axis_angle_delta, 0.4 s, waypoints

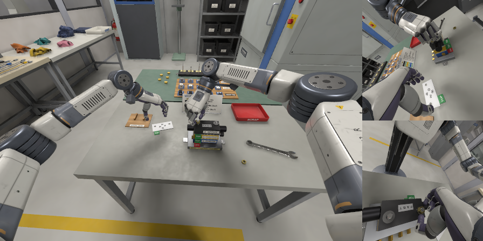R 563 -93 121, 0 -1 -100, -73 68 0, 15, tips 17 26 106, 17 68 108, 6 44 73, -10 39 64, -21 40 58. L 622 94 110, 0 0 -100, -33 94 0, 70, tips 15 -4 125, 21 -90 126, 4 -90 125, -12 -90 122, -27 -91 109. Base. Head -2 43. Camera 133 -4 532, 73 -3 -68, -4 -100 0

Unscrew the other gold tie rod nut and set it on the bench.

right position: 0.0 -0.1 0.1; rotation: 0.01 0.00 -1.00 52.1; gripper: 1.5; thumb: 0.0 0.0 0.0; index: 0.0 0.0 0.0; middle: 0.0 0.0 0.1; ring: 0.0 0.0 0.2; little: 0.0 -0.1 0.1
left position: 0.0 0.0 0.1; thumb: 0.0 0.0 0.0; index: 0.0 0.0 0.0; middle: 0.0 0.0 0.0; ring: 0.0 0.0 0.0; little: 0.0 -0.1 0.0
base: 0.0 0.0 0.0
